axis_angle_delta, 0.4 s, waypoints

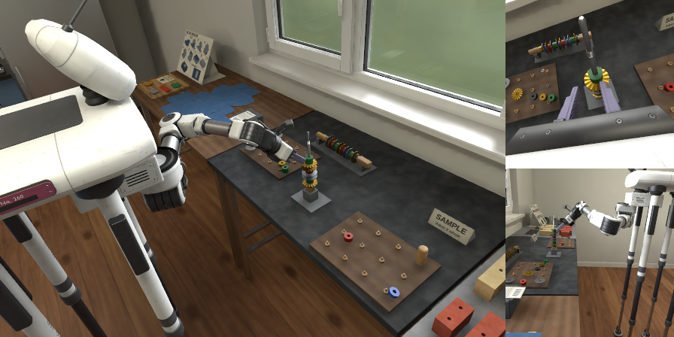R 699 20 204, 71 2 -70, 3 -100 -1, 37. Base. Camera 167 -838 902, 31 75 -58, 88 -47 -13

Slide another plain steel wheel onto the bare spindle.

position: -0.8 9.0 -2.3; rotation: -0.05 0.05 1.00 4.4; gripper: 6.7
base: 0.0 0.0 0.0
